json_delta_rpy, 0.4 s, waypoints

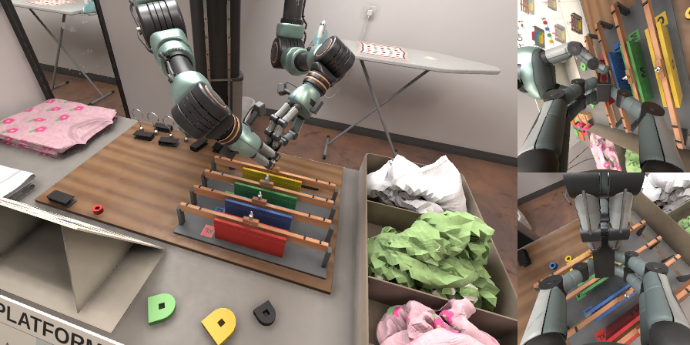R 541 37 1015, -35 61 -71, 87 50 -1, 19, tips 0 -18 144, 12 18 146, -12 17 146. L 527 68 1040, 34 -61 -71, -38 60 -70, 13, tips 0 15 145, 12 -15 147, -12 -15 146. Base. Camera 1036 -118 1397, -73 21 -64, 23 97 6

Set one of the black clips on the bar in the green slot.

{"right": {"position": {"x": 0.0, "y": -0.1, "z": -0.3}, "rotation": {"roll": -0.1, "pitch": 0.0, "yaw": 0.0}, "grip": 0.24, "thumb": {"thumb_x": 0.0, "thumb_y": -6.5, "thumb_z": 0.2}, "index": {"index_x": 0.0, "index_y": 7.0, "index_z": 0.3}, "middle": {"middle_x": 0.0, "middle_y": 7.1, "middle_z": 0.4}}, "left": {"position": {"x": -0.1, "y": 0.0, "z": 0.3}, "grip": 0.00, "thumb": {"thumb_x": 0.0, "thumb_y": -23.6, "thumb_z": -12.3}, "index": {"index_x": 0.0, "index_y": 18.2, "index_z": -7.8}, "middle": {"middle_x": 0.0, "middle_y": 18.4, "middle_z": -7.7}}}
